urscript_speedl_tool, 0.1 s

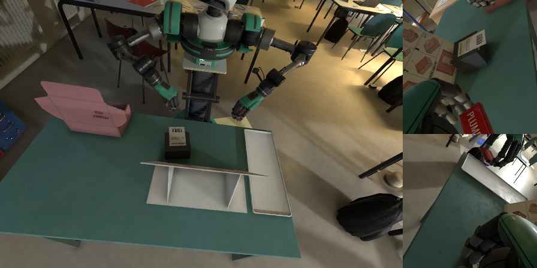R -74 616 650, 0 100 -1, 98 0 -19, 10, tips 15 34 125, 21 60 125, 4 59 125, -12 61 121, -28 62 109. L 271 610 628, -1 100 1, 88 0 47, 55, tips 15 -13 124, 21 -83 126, 4 -84 125, -13 -77 122, -27 -79 109. Base. Camera 1557, 10 78 62, 99 -13 0

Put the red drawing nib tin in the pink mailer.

speedl(in_tool([0.000, 0.000, 0.000, 0.00, 0.00, 0.00]), a=5) # right
rq_move(229) # right
set_thumb([0.000, 0.000, 0.000]) # right
set_index([0.000, 0.000, 0.000]) # right
set_middle([0.000, 0.000, 0.000]) # right
set_ring([0.000, 0.000, 0.000]) # right
set_little([0.000, 0.000, 0.000]) # right
speedl(in_tool([0.000, 0.000, 0.000, 0.00, 0.00, 0.00]), a=5) # left
rq_move(149) # left
set_thumb([0.000, 0.000, 0.000]) # left
set_index([0.000, 0.000, 0.000]) # left
set_middle([0.000, 0.000, 0.000]) # left
set_ring([0.000, 0.000, 0.000]) # left
set_little([0.000, 0.000, 0.000]) # left
set_base([-0.027, -0.189, -0.02])
